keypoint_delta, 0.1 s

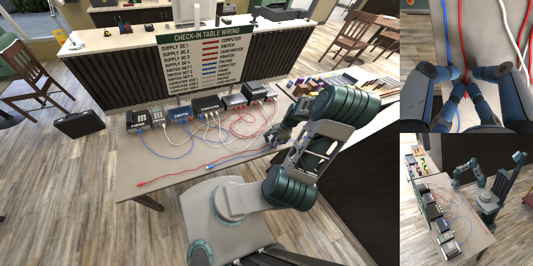R 447 695 436, 2 100 1, 46 -2 89, 23, tips 0 -28 158, 28 0 158, 0 14 159, -15 0 160. Base. Head -17 54. Camera 719, 0 81 59, 100 0 0

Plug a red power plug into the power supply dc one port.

R499501500507499513494500486t500500499i500500500m500487494r513500494 E500500
